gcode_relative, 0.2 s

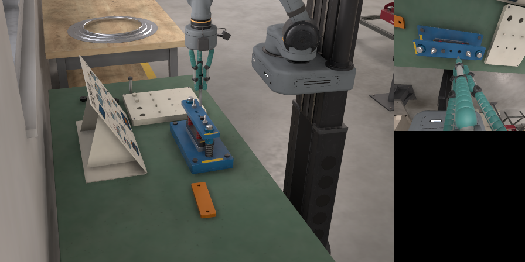R 367 59 226, 0 0 -100, 81 -58 0, 15. Base. Camera 685 1518 879, -18 -86 -48, -98 20 1

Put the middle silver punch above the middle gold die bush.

G91 G1 X5.6 Y20.5 Z-7.9 A0.0 B0.0 C0.0 S10.0
